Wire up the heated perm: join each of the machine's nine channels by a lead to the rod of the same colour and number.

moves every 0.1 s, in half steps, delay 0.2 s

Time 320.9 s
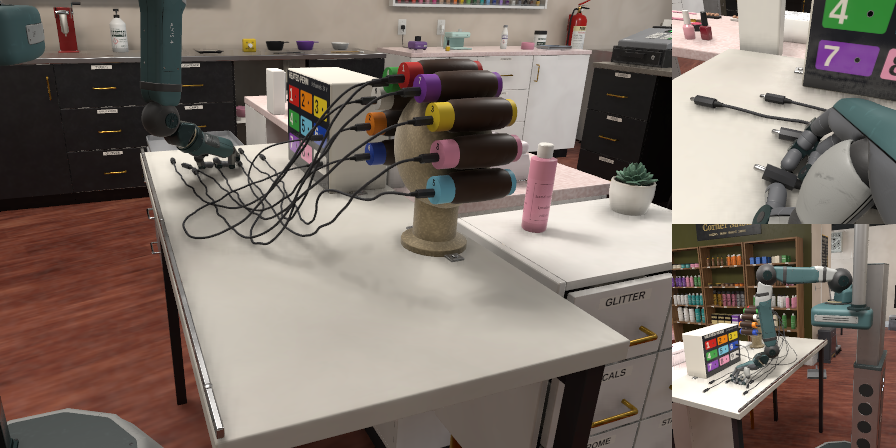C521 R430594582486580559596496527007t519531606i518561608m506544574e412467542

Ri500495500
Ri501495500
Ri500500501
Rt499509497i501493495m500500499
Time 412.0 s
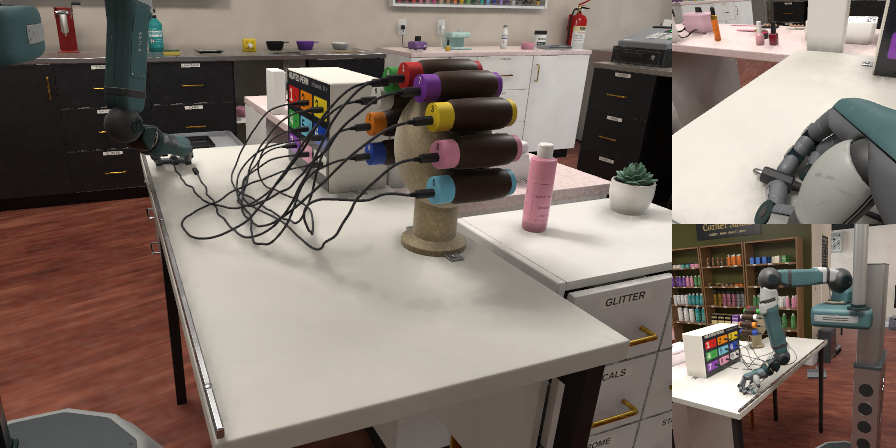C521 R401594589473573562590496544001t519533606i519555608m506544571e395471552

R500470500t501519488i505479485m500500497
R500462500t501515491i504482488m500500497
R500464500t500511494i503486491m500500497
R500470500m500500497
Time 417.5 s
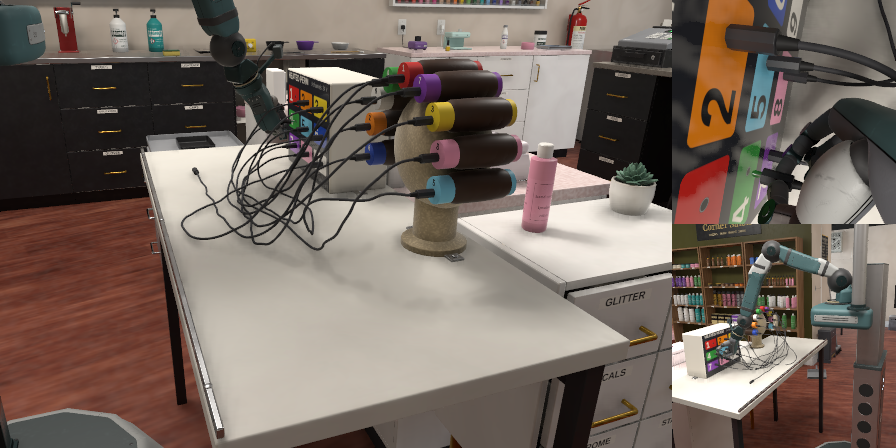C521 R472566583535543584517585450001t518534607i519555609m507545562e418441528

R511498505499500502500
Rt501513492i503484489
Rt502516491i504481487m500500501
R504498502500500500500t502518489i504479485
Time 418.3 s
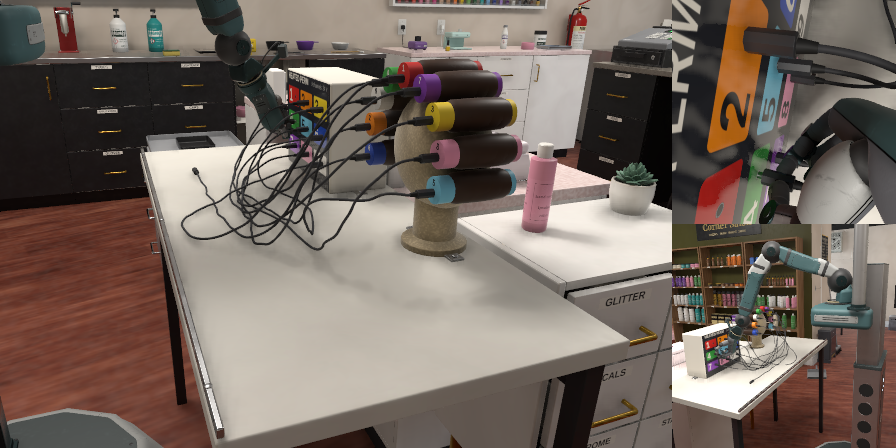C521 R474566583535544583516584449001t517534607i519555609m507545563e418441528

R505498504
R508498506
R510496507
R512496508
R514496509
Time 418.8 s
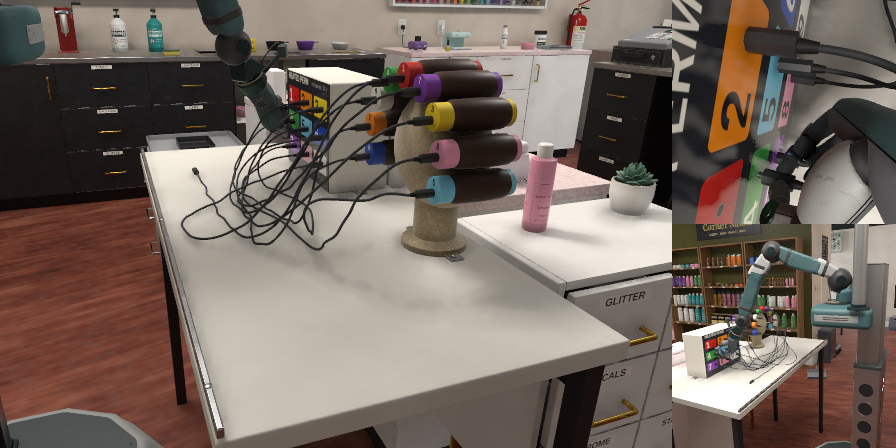C521 R474566583535544583516584449001t517534607i519555610m507545563e418442528

R515496509
R514496509
R514496509
R515496509
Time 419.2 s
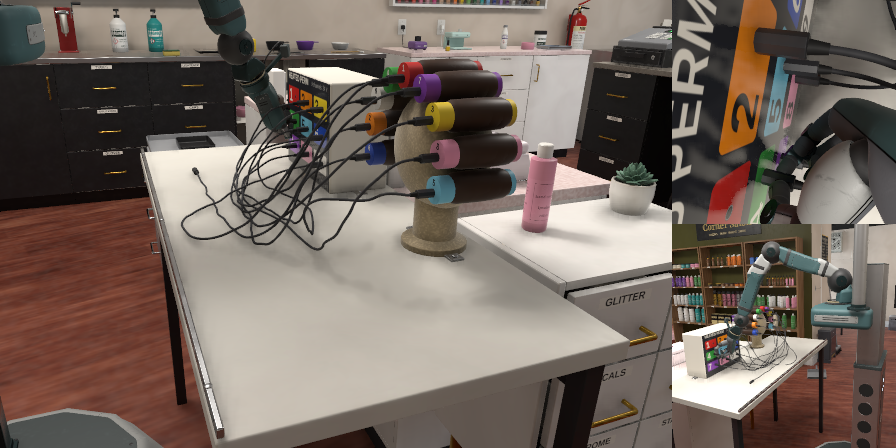C521 R475566584535544583516584448001t517534607i518555610m507545563e419442528

hold
hold
R506498505
R501500503t503519488i505479484
Rt501507497i502492496
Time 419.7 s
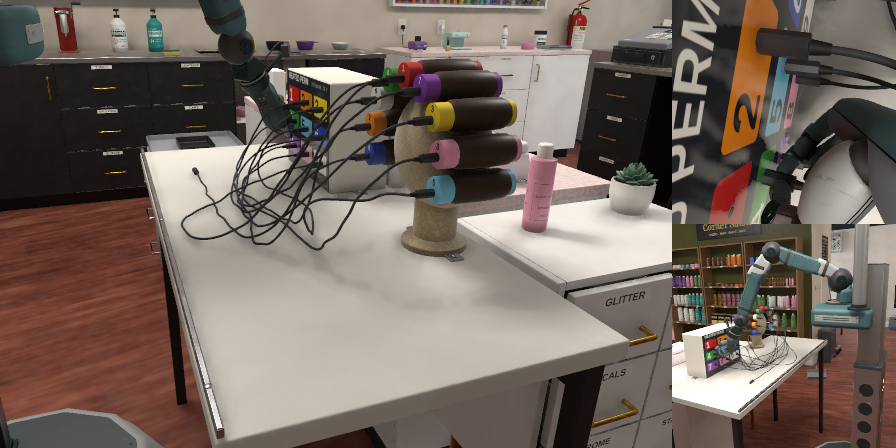C521 R475566584535544583516584448001t517534607i518555610m507545563e419442528

Rt500499500i500501500
Rt500497500i500503500
Rt500495500i499505500
Rt500491500i498511498m500499505
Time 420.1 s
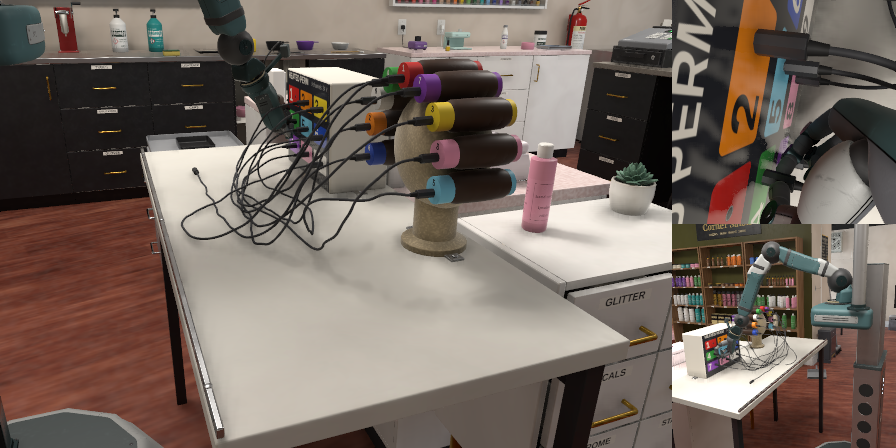C521 R475566584535544583516584449003t516533607i519557610m507545563e419442527

Rt500494500i498509498m500500506
Rt501500499i499504498m500500506
R499500497m500500506
R500496491t501503500i500498500
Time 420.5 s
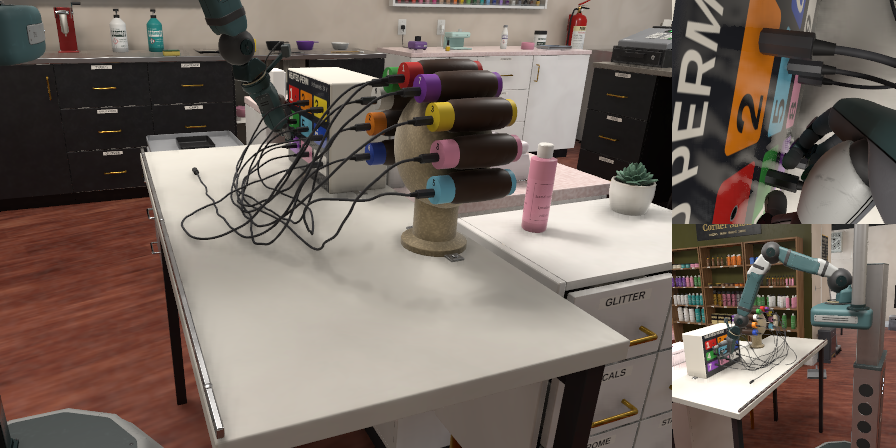C521 R475566584535544583516584449015t517526607i517567608m507545569e419442528

R501490485500502500500i500499500m500499504
R497482479
R490476473500502500500
R473464468
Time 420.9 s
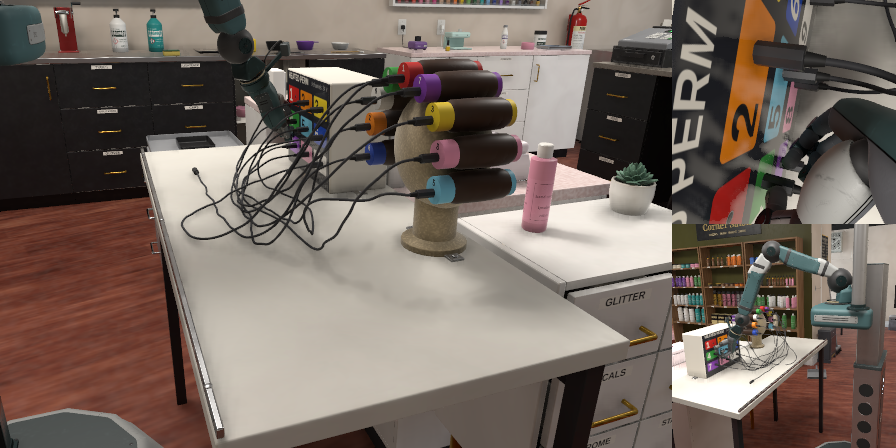C521 R475564581536544583516584449011t518529607i517565608m507544574e419440526

R458450463500498500500
R444440463497490496500
R440438468495482491500t500498500i500502500
R452446480493476486500
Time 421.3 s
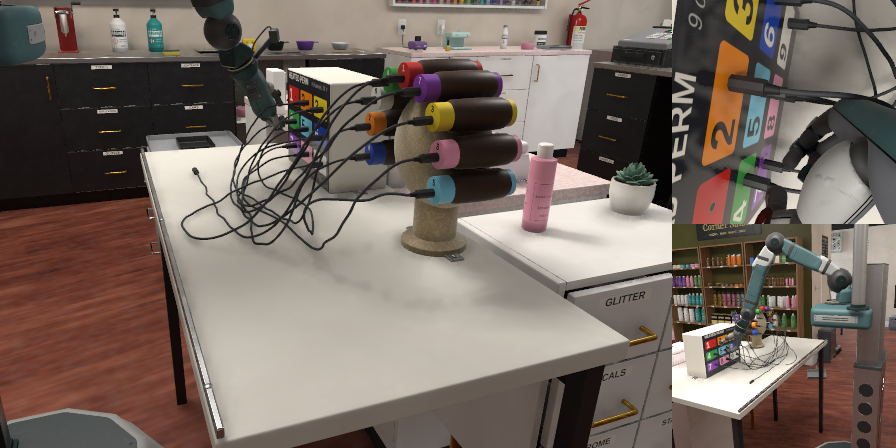C521 R467555574534544583518584448010t518529607i517565608m507544574e414428522

R467456487492472483500
R476466491491470481500
R476472491490468480500
R471482491490468480500
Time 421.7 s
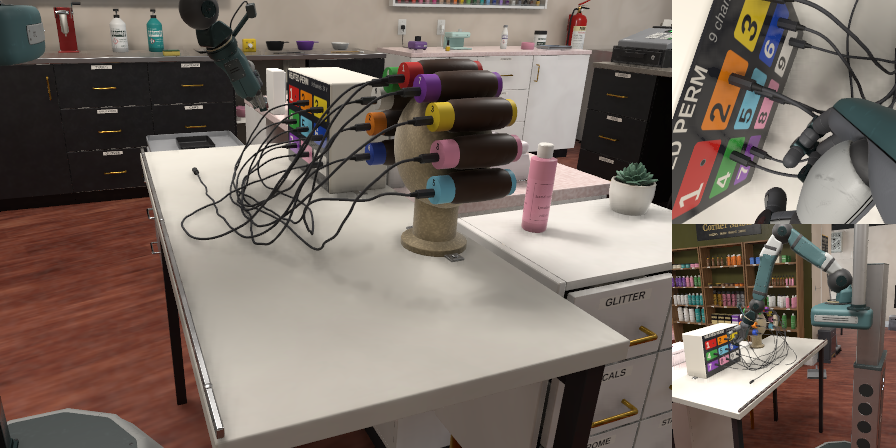C521 R458545570522546586540577450013t517527607i517567608m507544574e408419517

R469490490490470480500
R468504489490470480500
R465512490490470480500
R463518489490470480500
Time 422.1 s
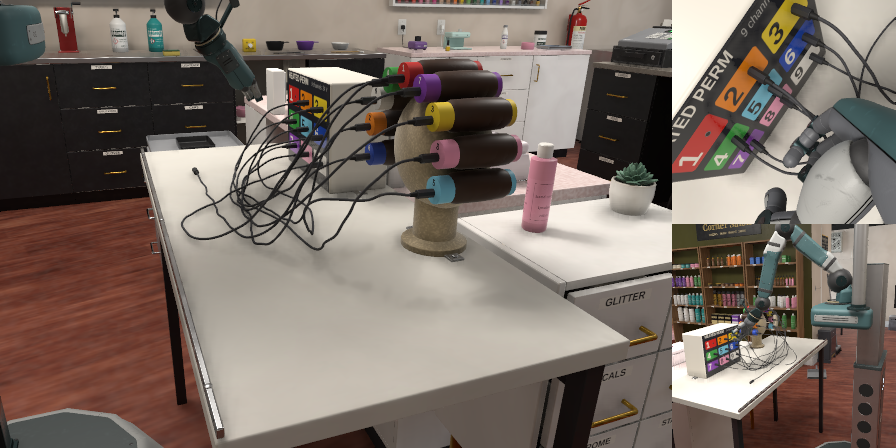C521 R452544568509550586561566455013t517527607i517567608m507544574e406416516

R463522489490470480500
R463524489490470480500
R463524489490470480500
R461524488490470480500
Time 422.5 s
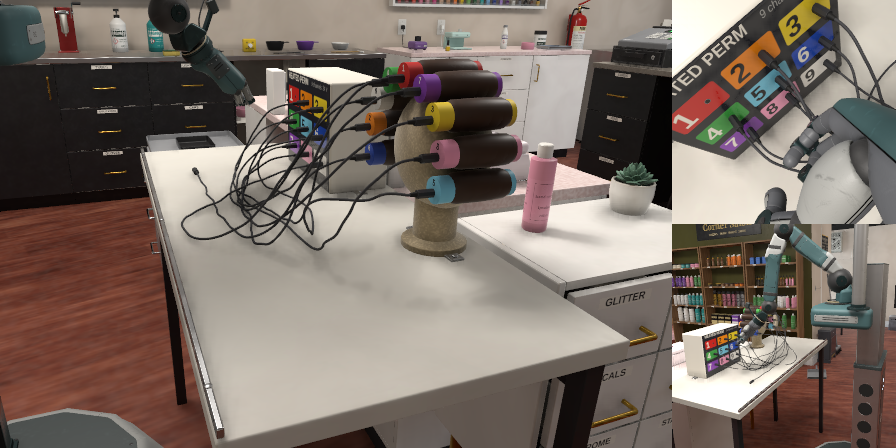C521 R444548566499556583578552466013t517527607i517567608m507544574e407419518

R463524489490470480500
R463524489490470480500
R463522489490470478500
R463522489490470478500
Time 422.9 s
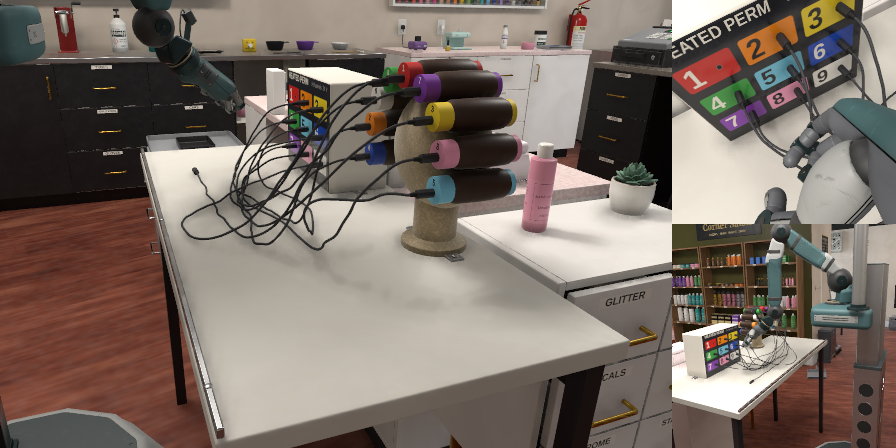C521 R436553563491564577591537480013t517527607i517567608m507544574e409423522

R463522489489472477500
R463524489488472479500
R464524492489472477500
R464522492490472478500
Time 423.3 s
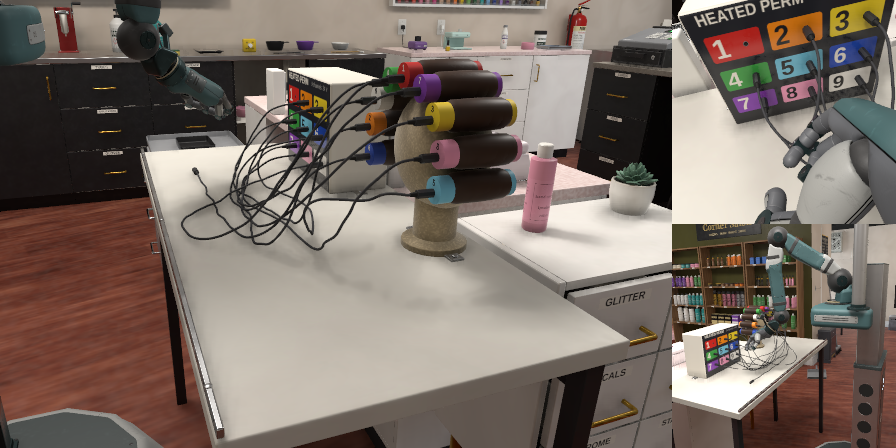C521 R429558561487570570597523495013t517527607i517567608m507544574e410428526

R462522491490472478500
R463530489489472477500
R465542490489472477500
R470562493491476481500
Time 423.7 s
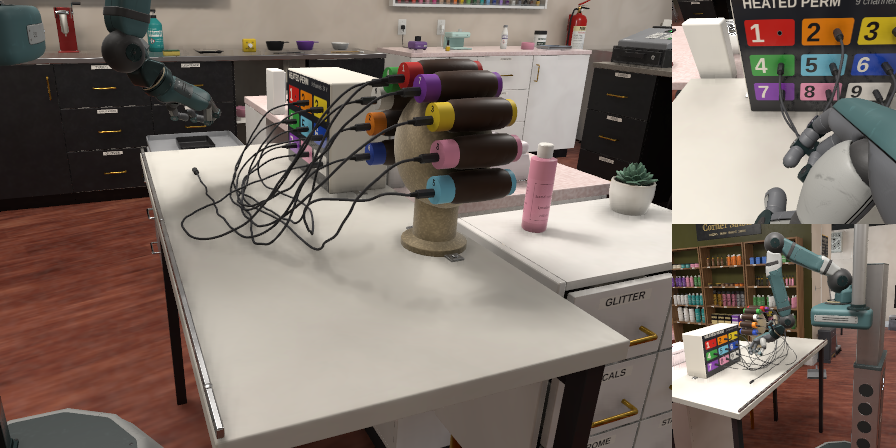C521 R421564558486579560599505516013t517527607i517567608m507544574e410435531

R476578495494482484500
R484580497496488489500
R490570498498494495500
R496552498
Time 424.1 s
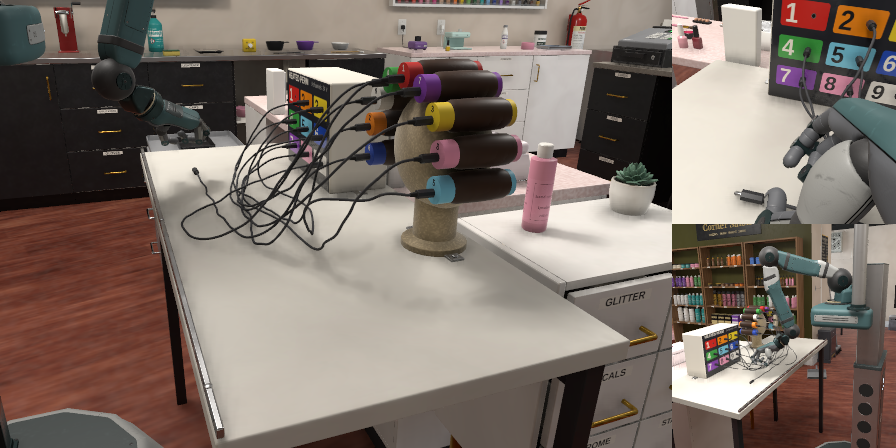C521 R417578557488582555596497527013t517527607i517567608m507544574e413453538

R498538499
R500520500
hold
R501500498
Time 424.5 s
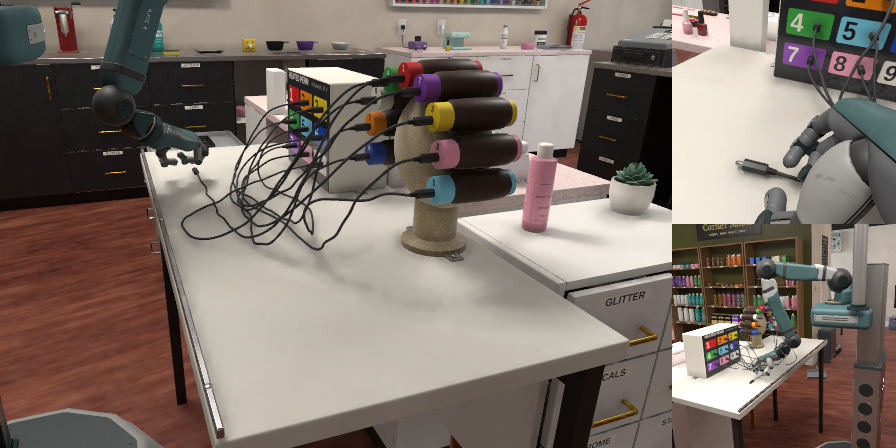C521 R416586557488583555596496528013t517527607i517567608m507544574e414462540

hold
R502500501
R506502511500498500500
R510506525
R515514538500496500500
R519518544
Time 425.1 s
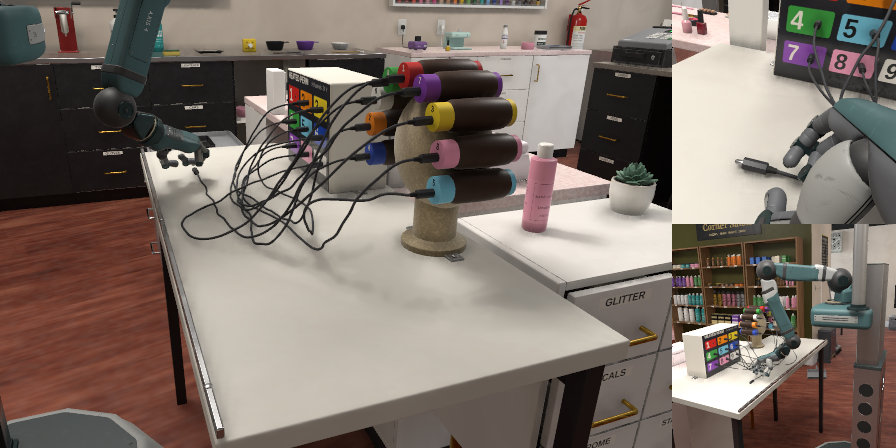C521 R417587559487583555596496528013t517527607i517567608m507544574e414462540

R516526536
R510530520500498500500
R505528509
R501520503
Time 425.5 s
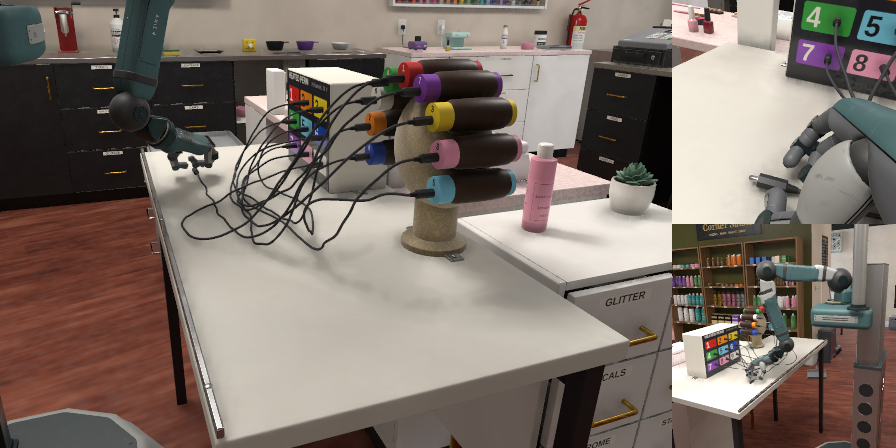C521 R421592567486583555595496530013t517527607i517567608m507544574e413465541

hold
Rt499499501
Rt499504501i500495500
hold
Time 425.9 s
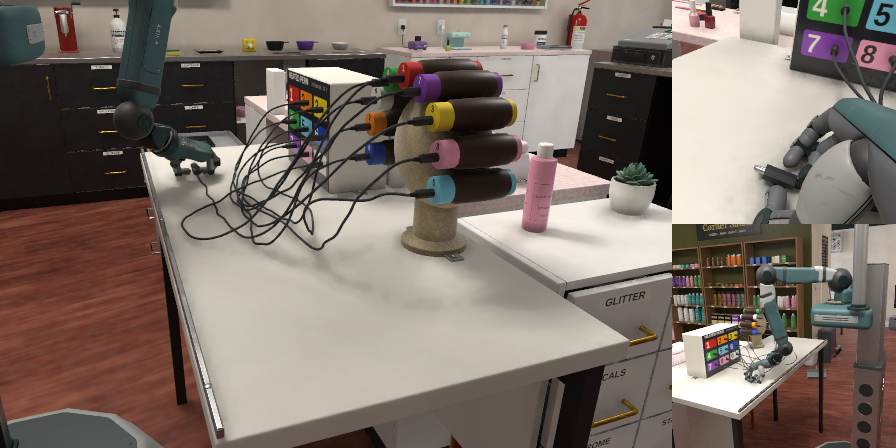C521 R421594567486583555595496530012t519528605i517567608m507544574e413467542

R503506499i501495500
Ri501495500
Ri501495500
Rt498498501i500495500
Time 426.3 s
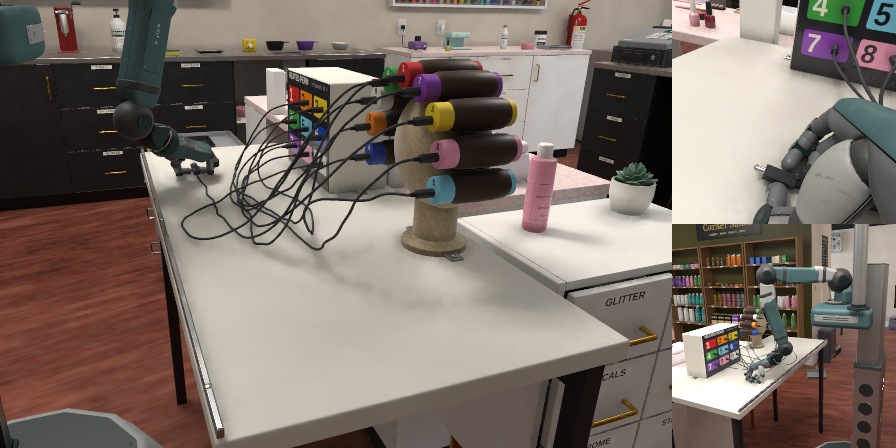C521 R421594567486583554595496530007t519531606i518562608m507544574e413467542

Rt498497500i500495500
Ri500495500
Rt498500500i500500499
Rt499510497i501493495m500500499
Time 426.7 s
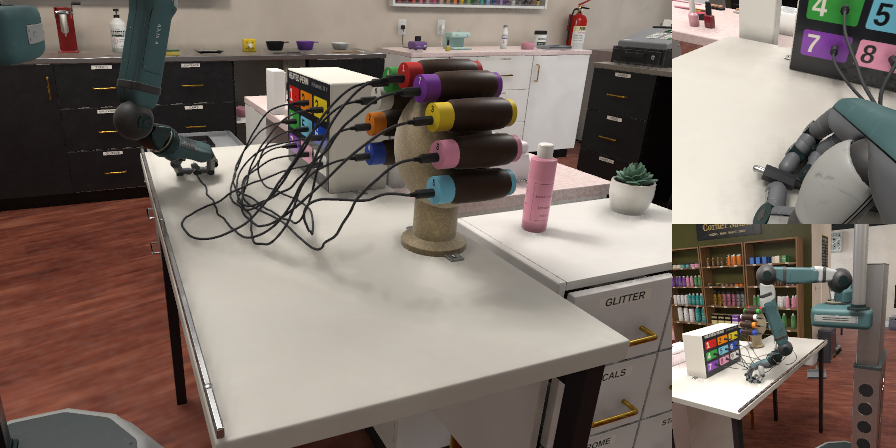C521 R421594567486583555595496530005t519530606i518557608m507544574e413467542

Rt500520491i503485489m500500497
Rt501525487i505480485
R500500500m500500497
R500496500t501523486i504479485m500500497
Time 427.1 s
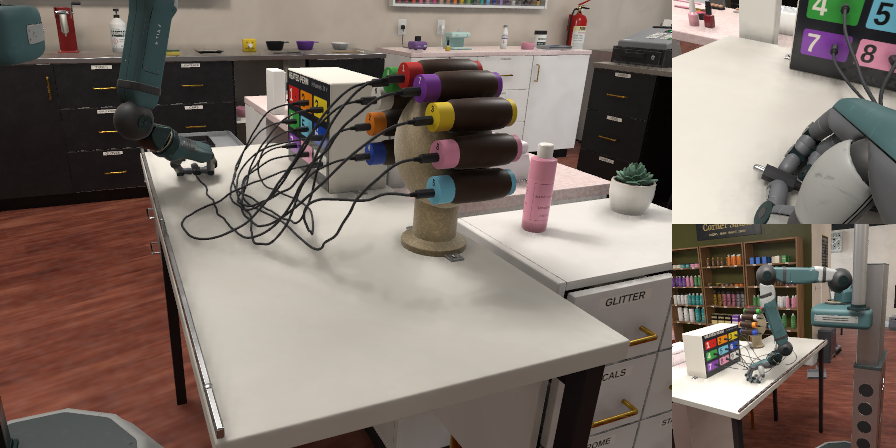C521 R421594567486583554595496530001t520534605i519555606m507544571e413467542

R500486500i505478485m500500497
R500476500t502521487i505479486m500500497
R500468500t501517489i504482488m500500497
R500464500t500513492i503485491m500500497
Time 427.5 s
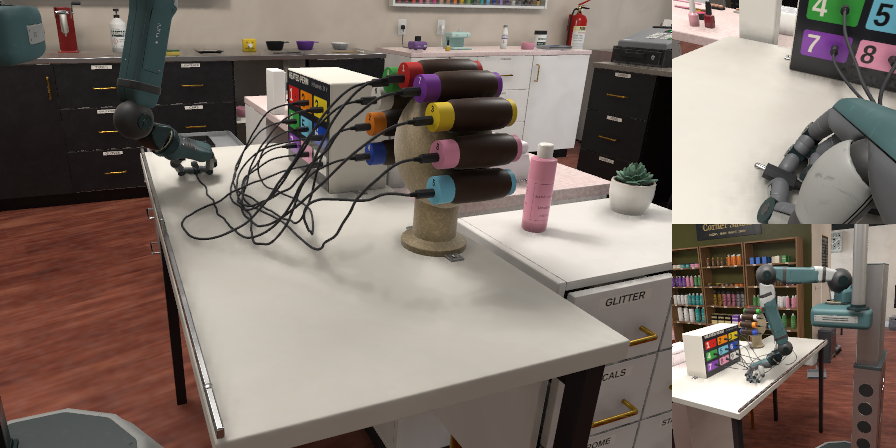C521 R421592567486583554595496530000t519535606i519555607m507544568e413465541

R500464500t500509495i502489494m500500497
R500470500m500500497
R500480500t500510494
hold
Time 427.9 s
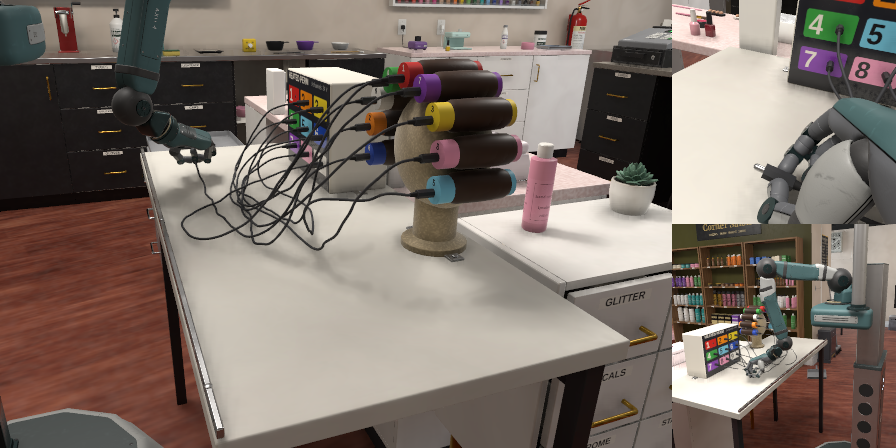C521 R421585567486583554595496530001t519534606i522555608m507544564e412458540

Ri498489493m500501499
hold
hold
hold
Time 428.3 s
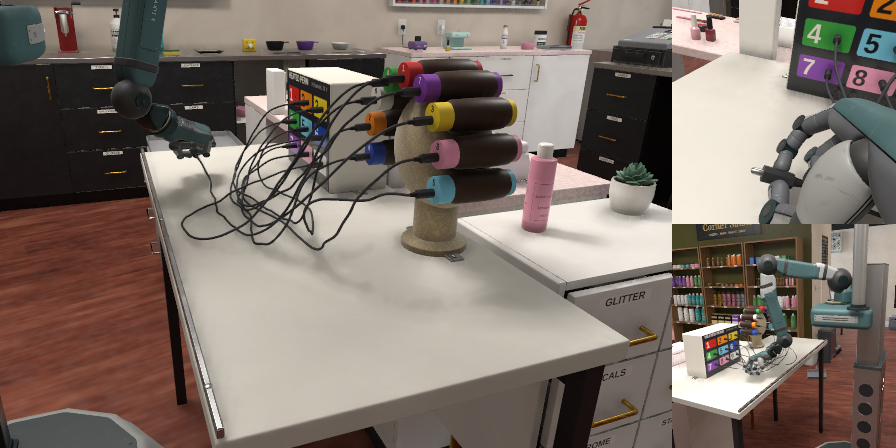C521 R421584567486583555595496530001t518534606i522555608m507545563e412457540

hold
R498488499499504506500
R496472498500508513500t503510494
R496454498502514519500
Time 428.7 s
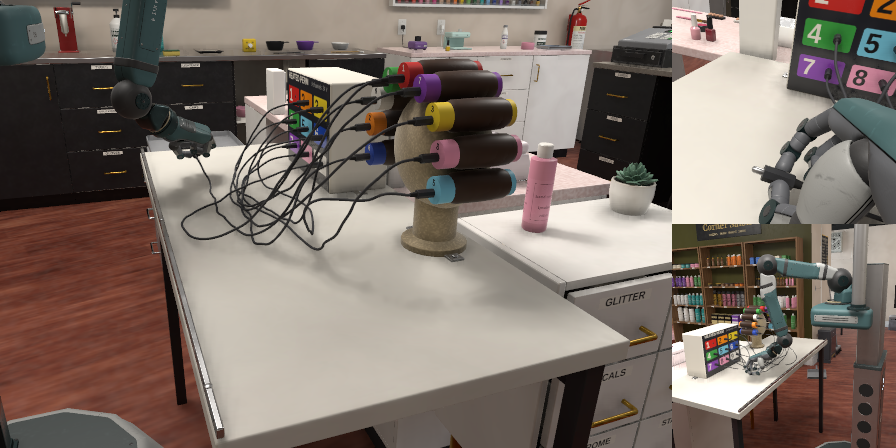C521 R421584567486583554595496530001t518534606i521555608m507545563e412455540

R495442497502518523500
R494432499502522528500
R494430499502524529500
R498434499500524529500
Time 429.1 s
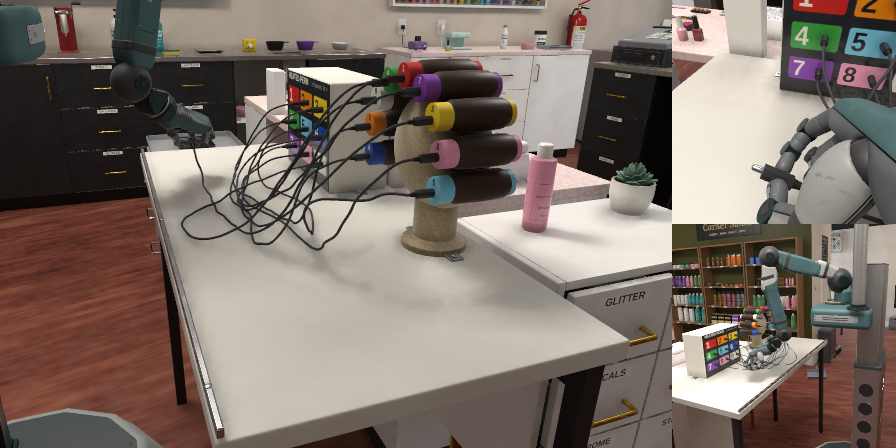C521 R419572567480579558598512518001t519534606i521555608m507545563e408441536

R504440500500526529500
R514450502500528529500
R524460505499530526500
R534472507500530524500
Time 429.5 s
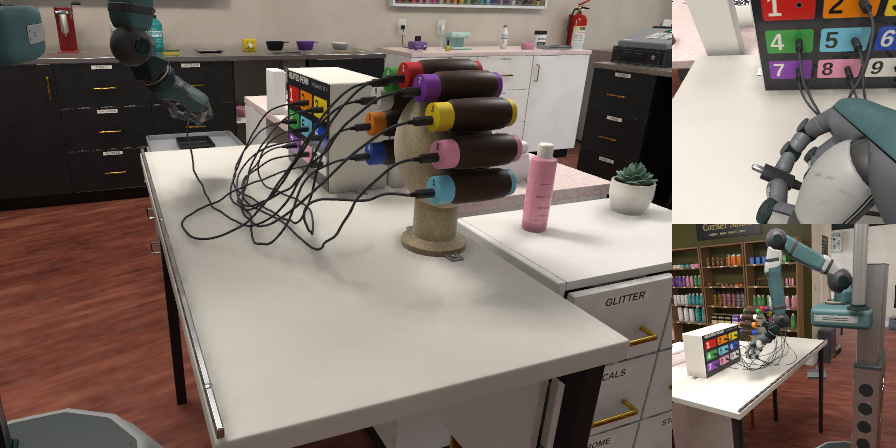C521 R420559567476574563595532499001t519534606i521555608m507545563e403425529

R540482508499530522500
R549490509499532522500
R553492509499532522500
R555494510499534522500t502512493i500488493
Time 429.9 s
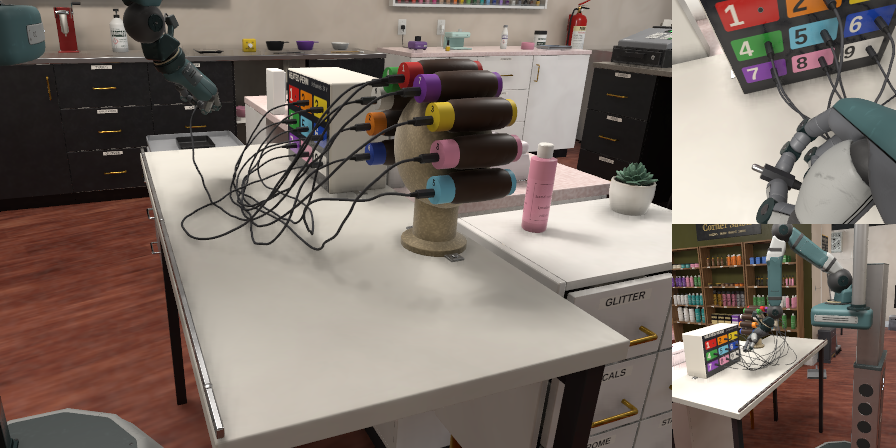C521 R426555568477570567587545482001t519534606i521555608m507545563e402420524

R557494511500534520500
R557494511498534519500
R557494509498532519500t502515491i502486491
R558492512498534519500t502517490i503484490
